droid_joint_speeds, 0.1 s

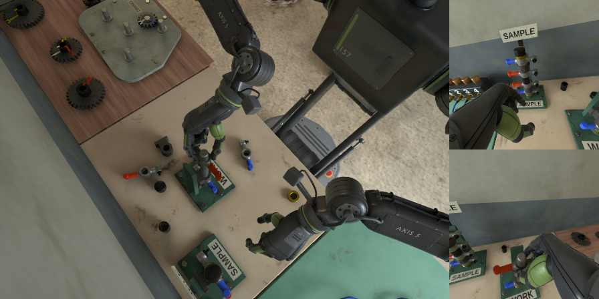R joints 105 30 -98 107 57 -76 127, 561 -48 205, 28 43 -86, 83 -56 -2, 14, tips 15 27 124, 15 66 125, 7 45 63, -10 43 56, -22 42 51. L joints 88 49 -88 109 53 -64 96, 563 151 137, 14 -40 -91, -94 -34 0, 24, tips 15 -20 124, 15 -74 125, 6 -43 74, -10 -40 66, -21 -39 60. Torso joints 405. Camera 688 134 796, -27 -26 -93, -78 62 6

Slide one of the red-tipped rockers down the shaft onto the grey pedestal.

[-0.28, -0.01, -0.25, 0.05, -0.42, 0.17, 0.27, 1.00, 0.000, 0.000, 0.000, 0.000, 0.000, 0.000, 0.000, 0.000, 0.000, 0.000, 0.000, 0.000, 0.000, 0.000, 0.000, 0.01, 0.00, 0.00, 0.01, 0.01, -0.01, 0.00, 0.75, 0.000, 0.000, 0.000, 0.000, 0.000, 0.000, 0.000, 0.000, 0.000, 0.000, 0.000, 0.000, 0.000, 0.000, 0.000, -0.004]
